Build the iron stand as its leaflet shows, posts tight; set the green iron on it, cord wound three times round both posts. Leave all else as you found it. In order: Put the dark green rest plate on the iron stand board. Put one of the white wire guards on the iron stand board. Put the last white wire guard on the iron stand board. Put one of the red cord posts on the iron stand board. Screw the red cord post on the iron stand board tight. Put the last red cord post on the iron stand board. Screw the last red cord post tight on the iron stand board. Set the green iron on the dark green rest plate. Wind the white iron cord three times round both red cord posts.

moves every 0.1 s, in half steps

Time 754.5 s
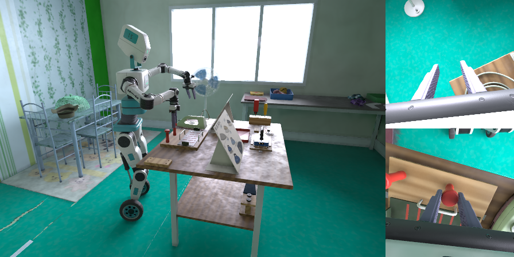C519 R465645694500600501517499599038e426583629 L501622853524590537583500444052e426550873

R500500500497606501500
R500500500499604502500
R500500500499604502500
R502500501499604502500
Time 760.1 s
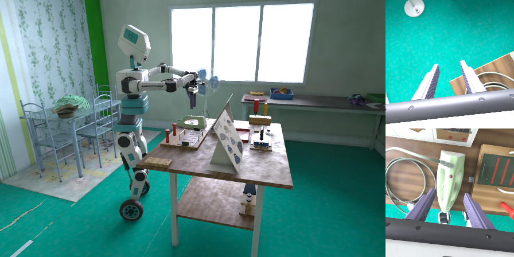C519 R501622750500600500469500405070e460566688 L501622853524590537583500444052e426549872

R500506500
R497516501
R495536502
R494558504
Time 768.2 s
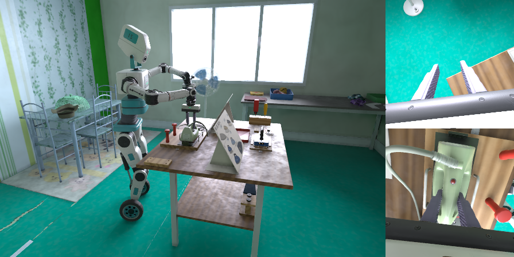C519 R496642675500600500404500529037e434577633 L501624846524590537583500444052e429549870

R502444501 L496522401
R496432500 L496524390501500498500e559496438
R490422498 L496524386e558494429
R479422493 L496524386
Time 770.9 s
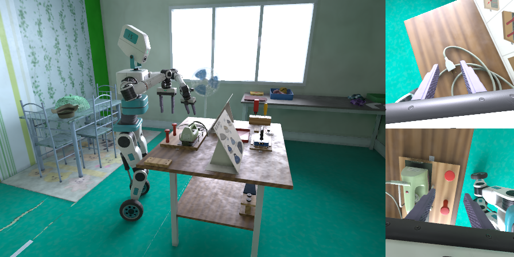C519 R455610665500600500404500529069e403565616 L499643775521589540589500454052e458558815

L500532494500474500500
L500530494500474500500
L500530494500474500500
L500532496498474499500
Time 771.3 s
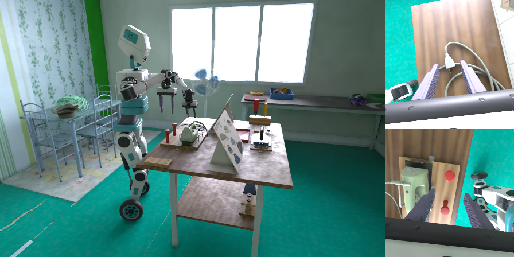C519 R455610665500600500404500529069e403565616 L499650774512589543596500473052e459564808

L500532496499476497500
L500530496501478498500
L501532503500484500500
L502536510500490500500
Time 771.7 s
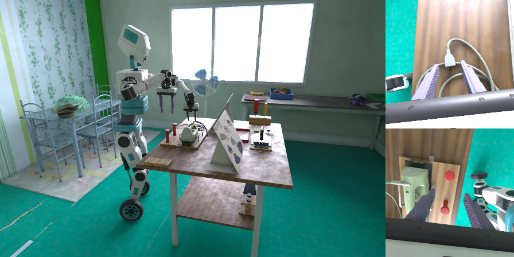C519 R455610665500600500404500529069e403565616 L499657774506589545599500487052e458570804

L505538515
L503534514
L501530513498500499500
L501524513498500499460
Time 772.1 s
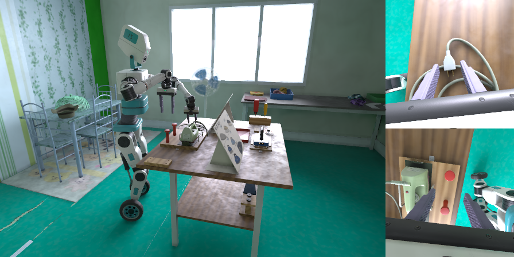C519 R455610665500600500404500529069e403565616 L500664777505589544599500489052e458575805

L501514509500500500460
L502504501500500500460
hold
L500498500500500500460
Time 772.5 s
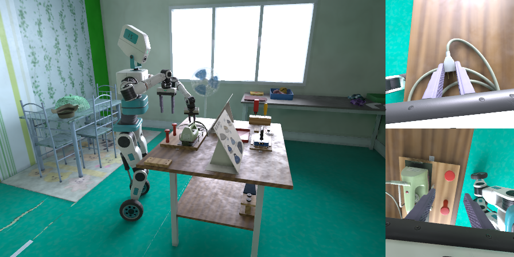C519 R455610665500600500404500529069e403565615 L500665778505589544599500489026e458576805

L500500500500500500490
L500498500500502500490
L498488499501506503490
L497472501500512506500
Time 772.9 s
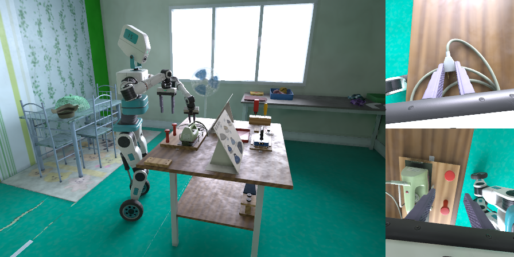C519 R455610665500600500404500529069e403565615 L500664778506589545599500487026e458575805

L493448501499524513500
L490424502497534518500
R500500500 L489410500490540520500
L490404498481542518500
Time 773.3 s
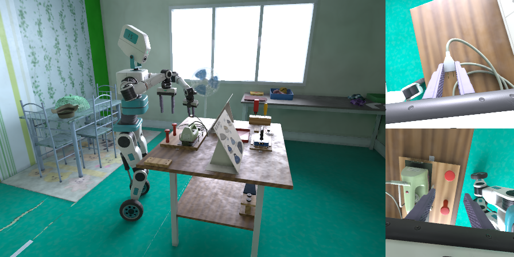C519 R455610665500600500404500529069e403565615 L498646778506593537591510459026e459565813

L488400497475542518500
L488400497474544515500
L493404497474552504500
L495412496476560494500
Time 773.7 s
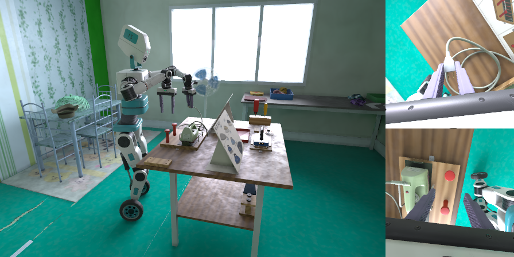C519 R455610665500600500404500529069e403565615 L496627777509598518572506431026e455553831

L497424501482562492500
L500436504486562492500
L502446505491564490500e471480553
L502448505496564488500
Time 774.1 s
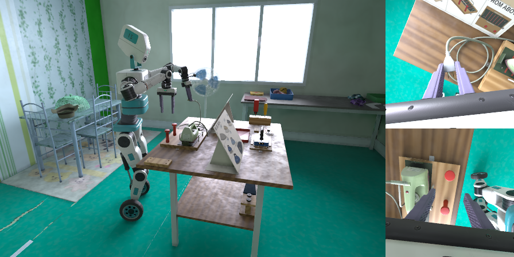C519 R455610665500600500404500529069e403565616 L496610778523597498525493403026e449548845

L500450506503564488500
L501450509508564486500
L502450510512564486500
L502448510517564485500
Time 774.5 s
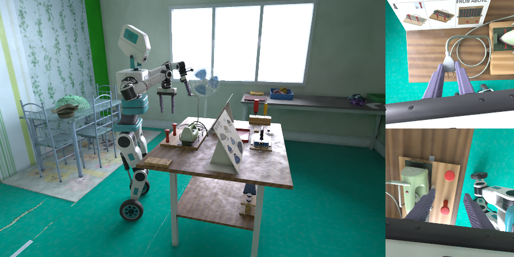C519 R455610665500600500404500529069e403565615 L496599780531595492476500403026e444545852

L500448511520564484500
L500448511522564483500
L501448513524564484500
L501450513526564485500
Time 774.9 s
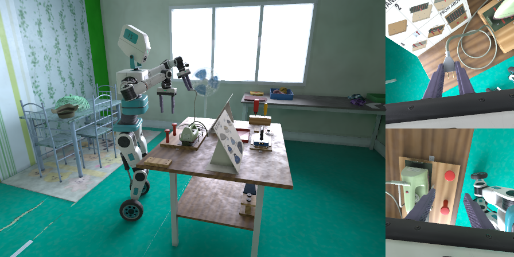C519 R455610665500600500404500529069e403565616 L496587782539592491434521427026e440542855

L502452520526562485500
L505454530528560486500e476484520
L506458544531558487500
L506460552533554488500
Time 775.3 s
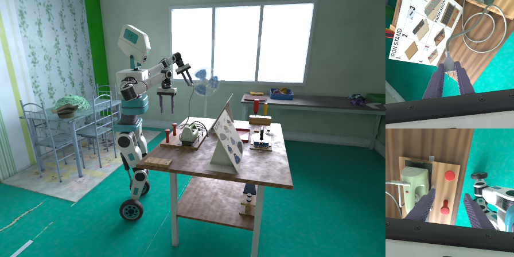C519 R455610665500600500404500529069e403565615 L497578790545589492414541470026e436539859

L509462560533550488500
L510462563535548489500
L509464562534546491500
L509464562535544493500
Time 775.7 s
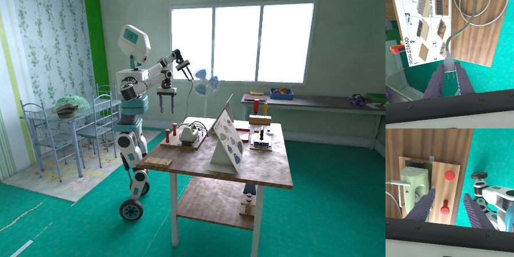C519 R455610665500600500404500529069e403565615 L499570804551586497415551513026e430539865

L509466560534542492500
L508470553530536495500
L504478536523526497500
L501486522516516498500
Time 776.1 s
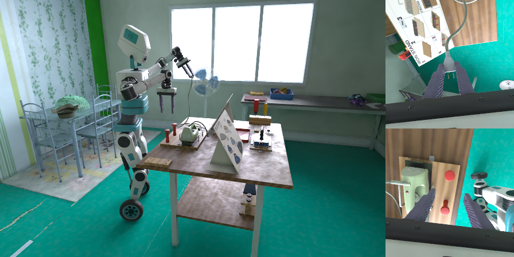C519 R455610665500600500404500529069e403565615 L500564813554584501423549541026e426539868

L502494512
L501498503
L500500500500500500500
hold
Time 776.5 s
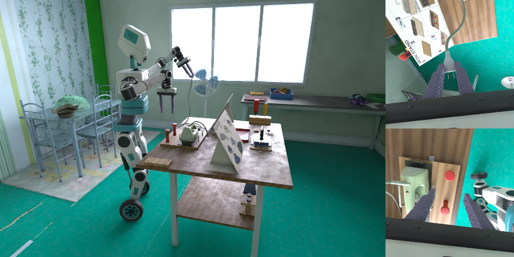C519 R455610665500600500404500529069e403565615 L501563815554584503424547545026e425538869

L500500500500502500500
hold
R502500501500498500460
R506502507500492500500
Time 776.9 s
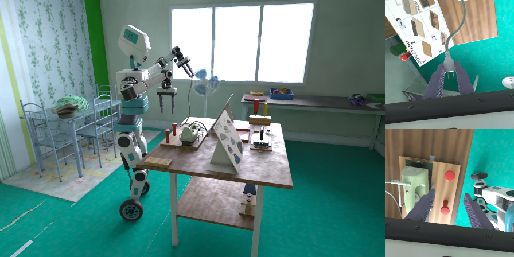C519 R455610665500600500404500528069e403565616 L501563815554584502425547546026e425539869

R514504514500484500500
R528506531500466500500
R543508546500450500500e565502521
R553512559500438500500e577502533
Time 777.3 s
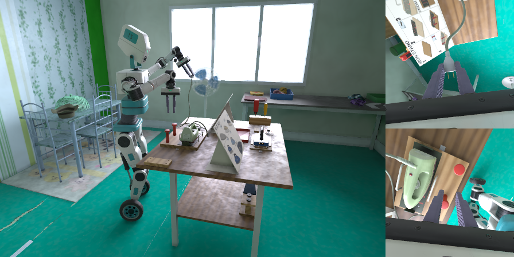C519 R463611673499600500400499498029e412566619 L501563815554584502425547546026e425539869

R559512566501432498500e579504540 L500500500
R563514568501430498500
R563514568501428498500
R560514569501428498500e569492553
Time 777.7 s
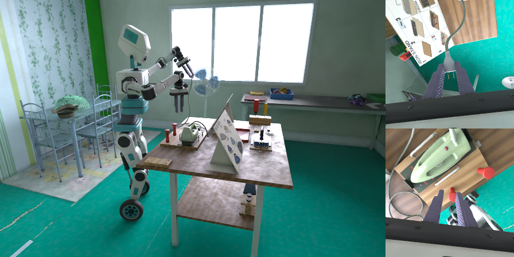C519 R475614686499600500412499452029e430567629 L501563815554584502425547546026e425539869

R561512567501428498500e566486556
R563512568501428498500e560494560
R563514568501428498500
R563514568501428498500
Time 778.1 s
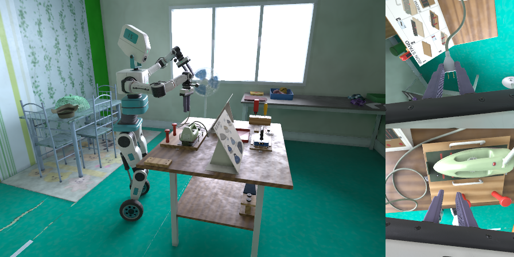C519 R490617703499600500457499410029e444566643 L501563815554584502425547546026e425538869

R563512568501428498500
R563512568501428498500
R561514567502428496500
R561514567502428496500
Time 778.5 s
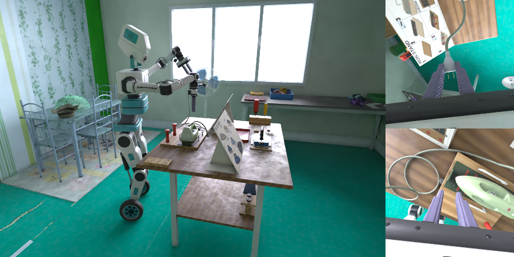C519 R503621718499600500511500401029e454566660 L501563815554584502425547546026e425538869

R564512566501430498500
R559516562501436498500
R551524554501442498500
R539546540502454496500
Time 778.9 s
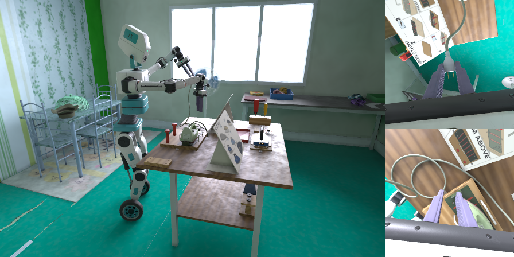C519 R515625731499600499555500417029e459566680 L501563815554584502425547546026e425538869

R530568528502468496500
R518580514501484498500
R507580505
R502564501501500498500
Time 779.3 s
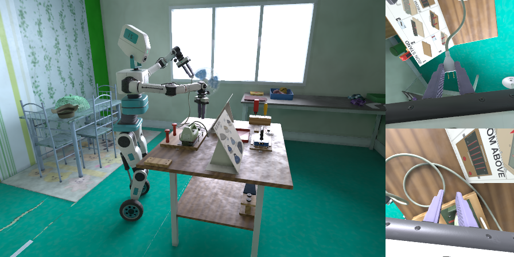C519 R518642734499600499564500423029e460573687 L501563815554584502425547546026e425538869

R500540500
R500518500
hold
hold
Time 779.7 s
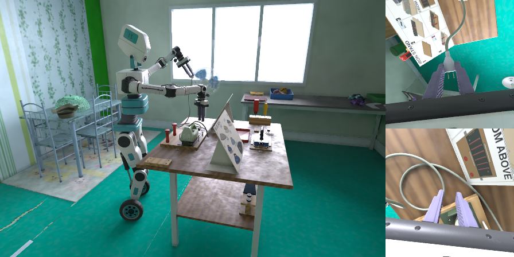C519 R518646734500600500564500423029e460576687 L501563815554584502425547546026e425538869

R499504502500496500500
R498510504500492500500
R497518507500486500500
R496524509500480500500
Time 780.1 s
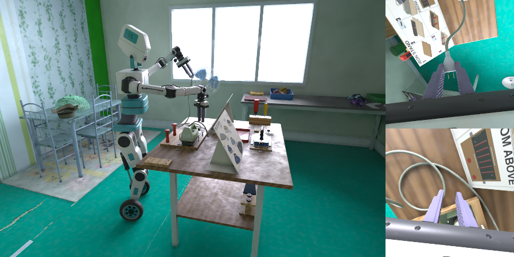C519 R517649735500600500570500429029e459577687 L501563815554584502425547546026e425538869

R495528511500478500500
R497530512500478500500
R497528512500478500500
R495528511500478500500
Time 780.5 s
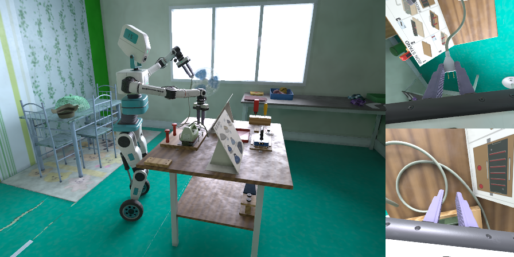C519 R517654737500600500580500440029e459579690 L501563815554584502425547546026e425538869

R495528511500478500500
R496528509500478500500
R498526510501480498500
R498526510501482498500
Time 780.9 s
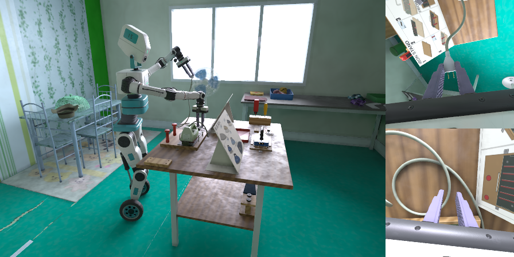C519 R516661740500600500590500456029e458582692 L501563815554584502425547546026e425538869

R498530506500490500500
R499530502500496500500
R499528502
R499522502
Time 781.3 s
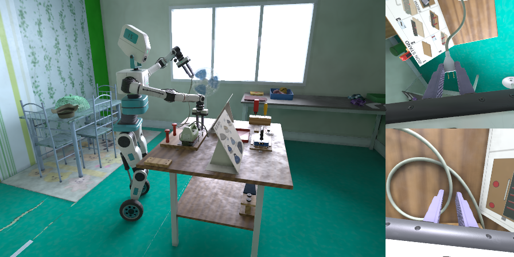C519 R515668741500600500591500459029e458585695 L501563815554584502425547546026e425538869

R500512500
hold
hold
R501500498502500501470
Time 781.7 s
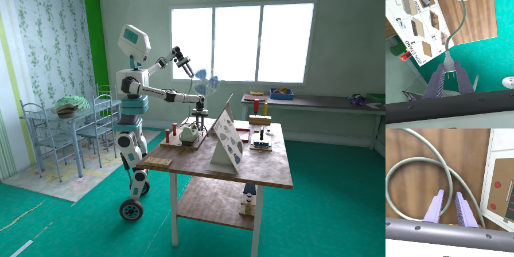C519 R516669740500600500591500459029e457586695 L501563815554584502425547546026e425538869

R500498500
R497484501 L499498502
R494466504 L500498506
R488440508503502499500 L499496513503498499500
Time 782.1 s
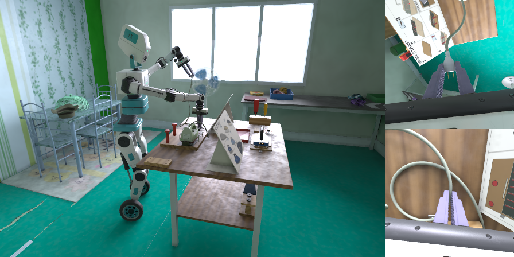C519 R515663741500600501591500459007e458584693 L501563816554584502425547545026e425539869

R482418512504502500500 L497494516
R479396513505500498500 L496492520503498499500
R474384515505500498500 L497492523503496499500
R471376516507500499500 L498492525
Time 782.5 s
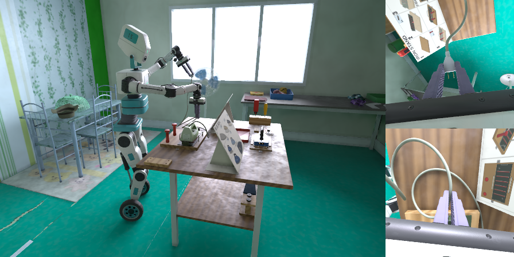C519 R510640744503600505591500458007e459575684 L500561820555583505424547545026e423539870

R470374514507500499500 L497492527503496499500
R469378511507500499500 L497492527
R466382509510502498500 L496490524503498499500
R459382505513510495500 L497490527503496499500
